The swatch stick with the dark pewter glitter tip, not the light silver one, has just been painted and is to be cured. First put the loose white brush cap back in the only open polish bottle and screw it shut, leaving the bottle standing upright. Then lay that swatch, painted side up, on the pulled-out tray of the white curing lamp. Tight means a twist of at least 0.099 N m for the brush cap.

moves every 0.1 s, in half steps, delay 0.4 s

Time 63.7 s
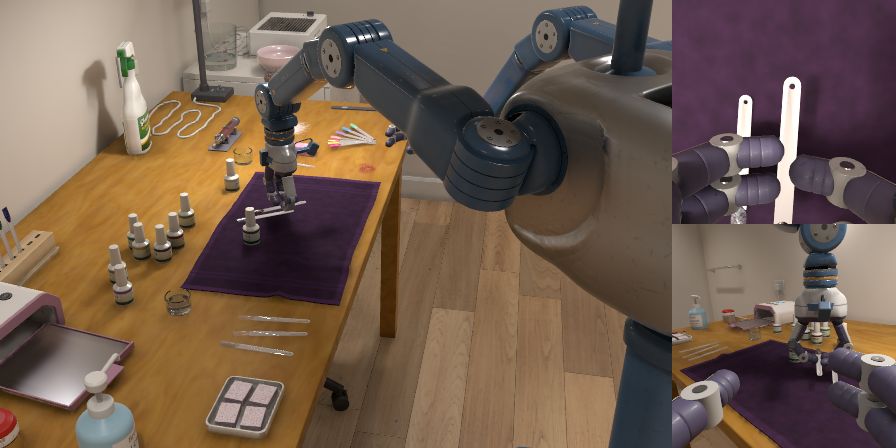C529 R536661630415500447447500585055t500463645i512536646m488535646e613598610 L473685610500600500540500408003t500512630i512492632m488491631e513586546

L439480405498518500500
L435492404500518500500
L436498402498518500500
L436498402498520500500
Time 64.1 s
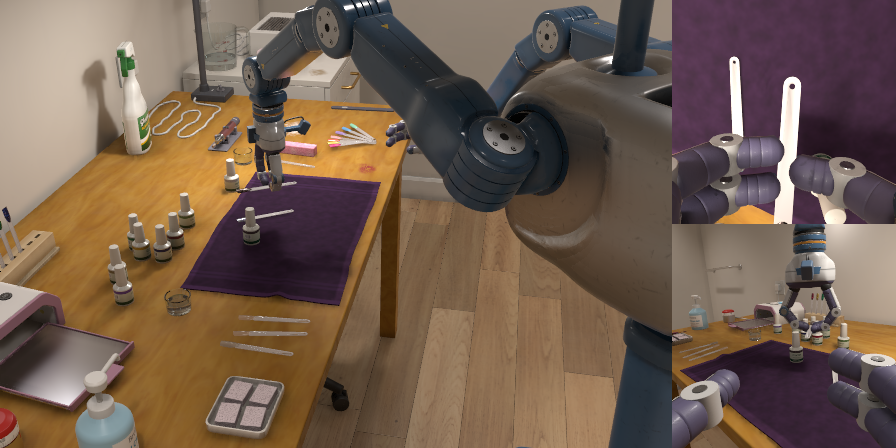C529 R536660629415500447447500585055t500463645i512536646m488535646e613598610 L468671600500600500531500405003t500512630i512492632m488491631e511572539

L436498402498518500500
L436496402499518502500
L436496400499518502500
L433496398499518502500
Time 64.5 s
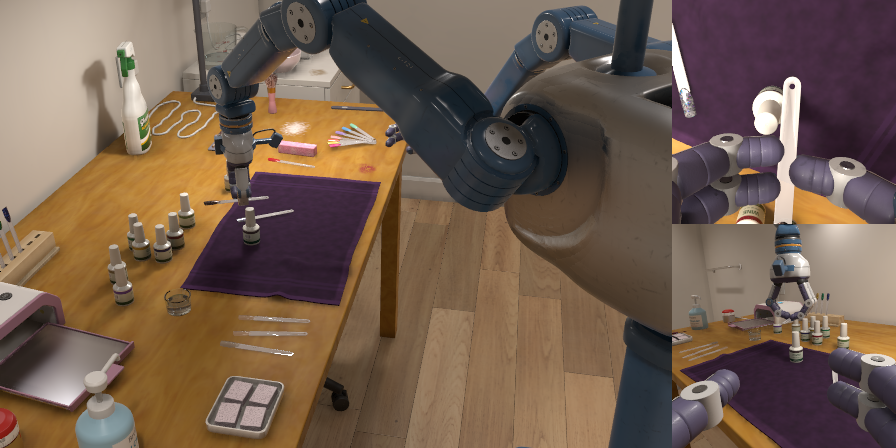C529 R536661629415500447447500585055t500463645i512536646m488535646e613598610 L453669579500600501515501401003t500512630i512492632m488491631e498565523

L435498398496518501500
L437498395496518501500
L437496395496518501500
L437494397499516502500
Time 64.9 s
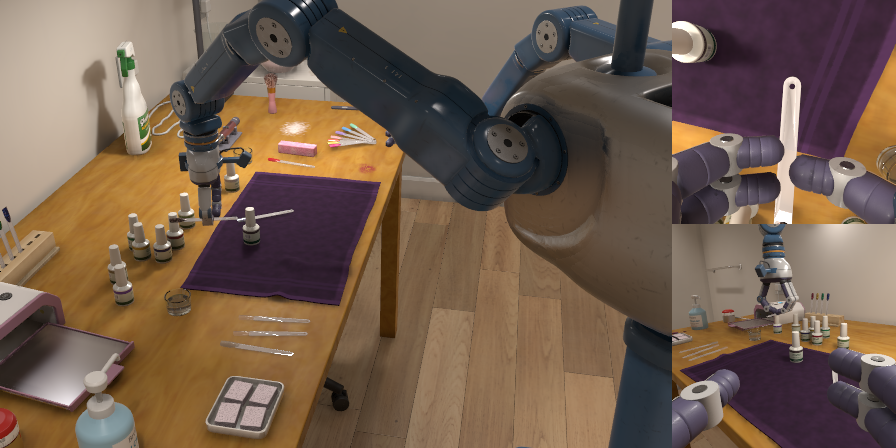C529 R536661629415500447447500585055t500463645i512536646m488535646e613598610 L442669563500600501504501400003t500512630i512492632m488491631e491564511

L437494397499518502500
L440498399496518501500
L437508397496518501500
L442518400498516500500
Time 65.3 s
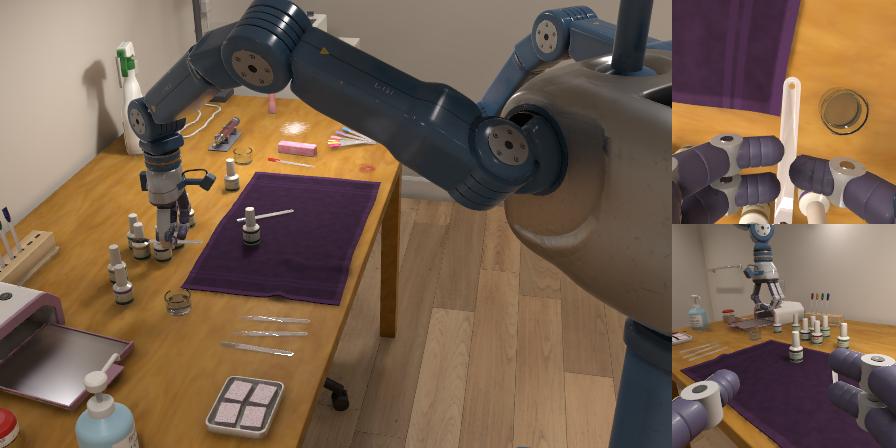C529 R536661629415500447447500585055t500463645i512536646m488535646e613598610 L429670544501600501490501401003t500512630i512492632m488491631e483568495

L445530404499516502500
L448538409499514502500
L453542412499512502500
L460538425498508500500
